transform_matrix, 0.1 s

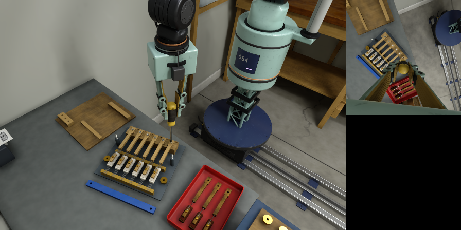R 783 47 226, 0 0 -100, -87 49 0, 31. Base. Camera 1207 422 785, -53 -46 -72, -66 75 1
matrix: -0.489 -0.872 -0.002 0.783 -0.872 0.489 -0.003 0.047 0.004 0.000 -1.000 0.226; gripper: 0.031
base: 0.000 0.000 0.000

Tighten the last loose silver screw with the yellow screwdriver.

matrix: -0.758 -0.652 0.004 0.783 -0.652 0.758 0.002 0.047 -0.005 -0.001 -1.000 0.224; gripper: 0.022
